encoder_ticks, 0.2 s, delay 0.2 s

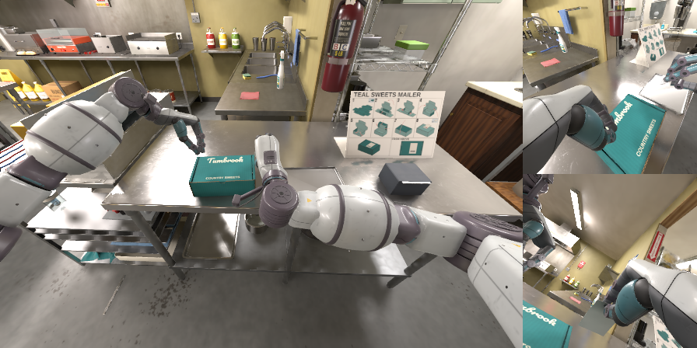R joints 80 37 -79 126 -31 -82 83, 725 -6 190, 85 3 -53, 53 2 85, 0, tips 21 48 152, 29 63 155, 6 65 154. L joints 81 48 -43 88 90 -77 8, 774 231 159, -30 -33 -89, -85 52 10, 0, tips 21 -50 153, 30 -64 155, 6 -63 154. Torso joints 472. Base. Head 0 42. Camera 204 0 550, 74 0 -67, 0 -100 0
2960,2469,1154,3481,1691,1119,2995,0,21,48,152,29,63,155,6,65,154,2973,2589,1558,3054,3070,1168,2136,0,21,-50,153,30,-64,155,6,-63,154,472,0,0,2048,2049,2526

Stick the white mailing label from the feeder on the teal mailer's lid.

2975,2320,1135,3387,1675,1080,2968,0,23,62,148,29,50,150,6,62,152,2972,2590,1558,3054,3071,1170,2135,0,22,-52,152,30,-62,154,6,-63,154,472,0,0,2048,2049,2526
